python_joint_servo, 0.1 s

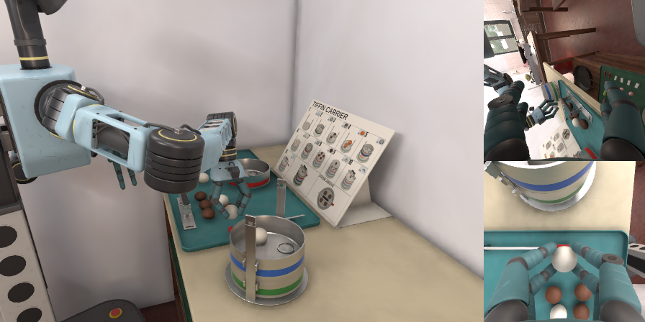R joints 60 75 -71 122 -108 99 65, 374 -349 74, -8 -24 -97, -95 32 -1, 20, tips 18 -18 131, 19 18 131, -19 18 131, -19 -19 130. L joints -25 7 -10 141 69 -100 -78, 218 5 107, -20 -89 -42, 27 36 -89, 112, tips 19 66 131, 19 -66 131, -19 -66 131, -19 66 131. Torso joints 639. Base. Camera -61 -971 523, 56 74 -38, 79 -61 -1
right.servo_j([1.047, 1.308, -1.234, 2.126, -1.889, 1.724, 1.130])
right.gripper.move(0.020)
right.move_thumb(0.018, -0.018, 0.131)
right.move_index(0.019, 0.018, 0.131)
right.move_middle(-0.019, 0.018, 0.131)
right.move_ring(-0.019, -0.019, 0.130)
left.servo_j([-0.441, 0.116, -0.174, 2.457, 1.206, -1.749, -1.362])
left.gripper.move(0.112)
left.move_thumb(0.019, 0.066, 0.131)
left.move_index(0.019, -0.066, 0.131)
left.move_middle(-0.019, -0.066, 0.131)
left.move_ring(-0.019, 0.066, 0.131)
torso.move(0.639)
base.move(0.000, 0.000, 0.000)

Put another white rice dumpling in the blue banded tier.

right.servo_j([1.077, 1.553, -1.175, 2.241, -1.785, 1.730, 1.005])
right.gripper.move(0.018)
right.move_thumb(0.018, -0.017, 0.130)
right.move_index(0.019, 0.017, 0.131)
right.move_middle(-0.019, 0.015, 0.130)
right.move_ring(-0.019, -0.017, 0.130)
left.servo_j([-0.441, 0.116, -0.174, 2.458, 1.205, -1.748, -1.361])
